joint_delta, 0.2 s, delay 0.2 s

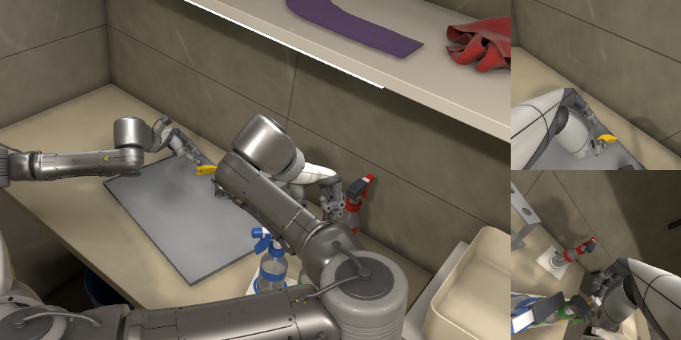R joints 89 54 -80 119 55 -100 76, 654 -181 270, 1 -43 -90, 100 -3 2, 34, tips 14 25 134, 26 76 136, 7 76 135, -11 44 71. L joints 23 44 -29 102 12 -58 121, 738 327 61, 57 -54 -62, -57 -80 17, 16, tips 15 -28 134, 17 -74 135, 7 -47 80, -11 -43 71. Torso joints 715. Base. Camera 29 -606 976, 55 55 -63, 76 -65 10

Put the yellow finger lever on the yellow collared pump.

Rt500500500i500500500m500500500r500500499 L493483497491464505508499t500500500i500501500m500500500r500500500 B500500500
